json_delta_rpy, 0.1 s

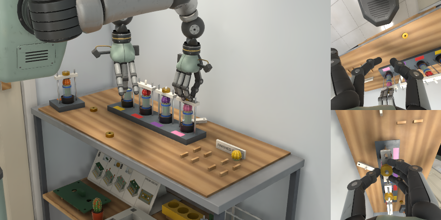R 607 15 1004, -3 2 -100, -98 -22 3, 26, tips 0 -21 145, 23 12 145, 0 23 148, -23 12 145. L 376 49 1061, -1 -3 -100, 29 96 -3, 18, tips 0 19 145, 23 -102 129, 0 -17 147, -23 -102 129. Base. Camera -301 -1345 1578, 48 80 -36, 86 -51 1

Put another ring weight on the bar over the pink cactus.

{"right": {"position": {"x": -0.2, "y": -0.8, "z": 0.8}, "rotation": {"roll": 0.0, "pitch": 0.0, "yaw": -0.7}, "grip": 0.22, "index": {"index_x": 0.0, "index_y": 0.9, "index_z": 1.0}, "ring": {"ring_x": 0.0, "ring_y": 2.2, "ring_z": 0.0}}}
